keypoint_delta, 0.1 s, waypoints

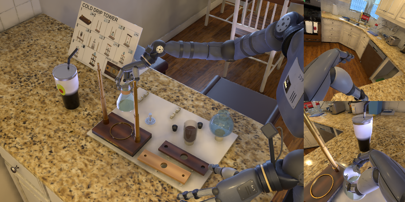R -113 969 1103, -20 71 -68, -96 0 28, 38, tips 15 19 125, 23 72 125, 6 72 125, -10 41 58, -22 41 53. L 105 672 438, -63 59 51, 66 5 75, 96, tips 15 12 123, 21 -106 124, 4 -106 125, -13 -107 122, -28 -104 102. Base. Camera 1110, 0 69 73, 100 0 0

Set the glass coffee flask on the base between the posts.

R497489468486500503514500495t501516496i500493499m500492498r500501499l500501498 L500500499 B501500500
